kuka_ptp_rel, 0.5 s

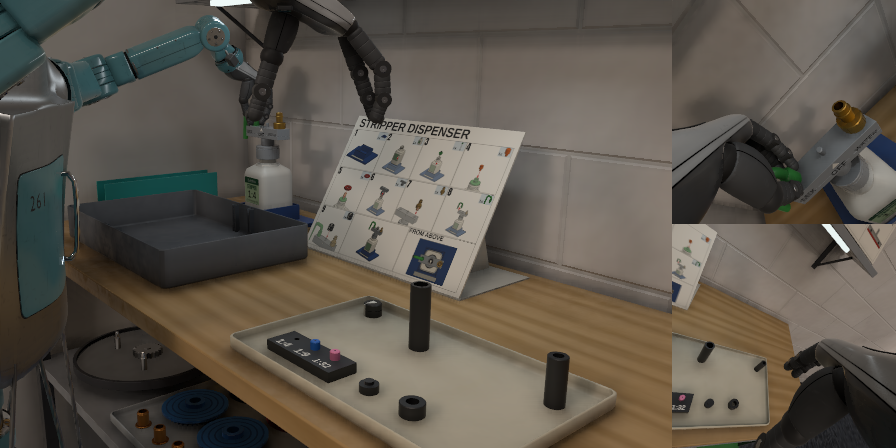R joints 119 60 -71 112 82 -96 50, 501 -282 334, 0 0 -100, 100 0 0, 96, tips 15 -12 123, 21 106 124, 4 106 125. L joints 111 94 -78 84 70 -77 19, 434 680 243, -2 7 -100, -84 -55 -2, 10, tips 16 -32 124, 24 -57 125, 6 -58 124. Torso joints 230. Base. Camera 449 -960 381, 10 97 -23, 99 -11 1

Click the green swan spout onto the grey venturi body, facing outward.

R: PTP_REL {A1 0.00, A2 0.34, A3 0.09, A4 0.22, A5 0.12, A6 0.05, A7 -0.07}
L: PTP_REL {A1 0.81, A2 -0.61, A3 1.64, A4 -0.37, A5 -0.37, A6 -2.26, A7 -0.65}
L: GRIP(0.0)
